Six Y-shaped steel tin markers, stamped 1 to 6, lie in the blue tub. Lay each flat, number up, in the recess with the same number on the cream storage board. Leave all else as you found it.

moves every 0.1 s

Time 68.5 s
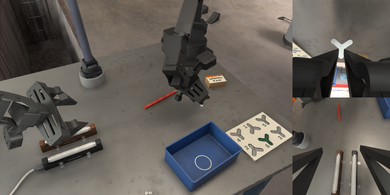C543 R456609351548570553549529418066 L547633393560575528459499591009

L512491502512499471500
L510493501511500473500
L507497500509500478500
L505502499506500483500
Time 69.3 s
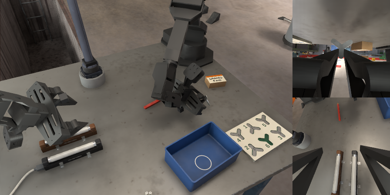C543 R456609351548570553549529418066 L552636395582540540457498590009

hold
hold
L499501497498501500500
L500505499499501499500
L500506499
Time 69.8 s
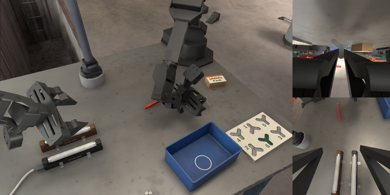C543 R456609351548570553549529418066 L552637395583540540457498590009

L500506499
hold
hold
hold
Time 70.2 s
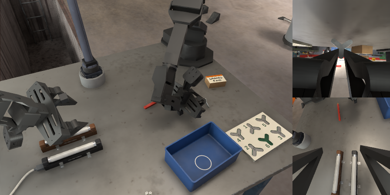C543 R456609351548570553549529418066 L552639395583539540457498590009

hold
L500498499499501500511
hold
hold
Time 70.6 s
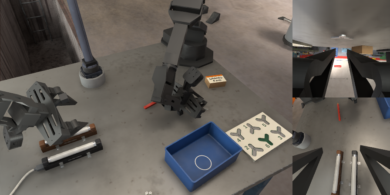C543 R456609351548570553549529418066 L552639395583540540457498590020

hold
L500497499499501499500
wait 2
L498484498498500500500
L497469497496500502500
